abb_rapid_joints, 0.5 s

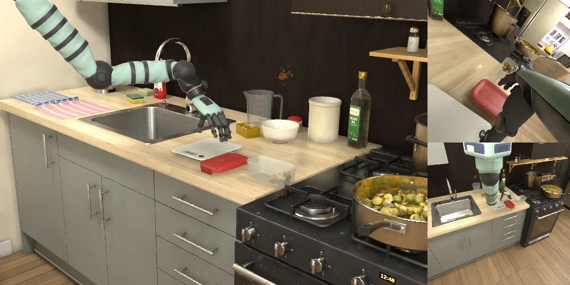R joints -44 31 68 69 -58 -10, 528 291 1015, 1 5 -100, 96 -28 0, 96, tips 15 -15 121, 26 108 123, 5 109 124, -16 109 120, -40 104 102. Torso joints 549. Base. Camera 1253 -1325 1530, -39 87 -30, 91 41 0
MoveAbsJ [-44.1,31.4,68.2,69.0,-57.5,-10.4], vmax, fine, tool0;
g_MoveTo 96.0;
Set_thumb [15.1,-15.2,121.4];
Set_index [26.2,107.7,123.0];
Set_middle [5.0,109.1,124.3];
Set_ring [-16.4,109.2,120.1];
Set_little [-40.2,104.4,101.7];
Set_torso [548.7];
Set_base [0.0,0.0,0.0];

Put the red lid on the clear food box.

MoveAbsJ [-38.1,38.4,49.1,56.3,-51.7,3.2], vmax, fine, tool0;
Set_thumb [15.4,-15.1,121.5];
Set_index [26.1,107.6,123.1];
Set_middle [5.0,108.7,124.2];
Set_ring [-16.9,109.1,120.2];
Set_little [-40.1,104.9,101.0];
Set_base [-0.1,0.0,0.0];
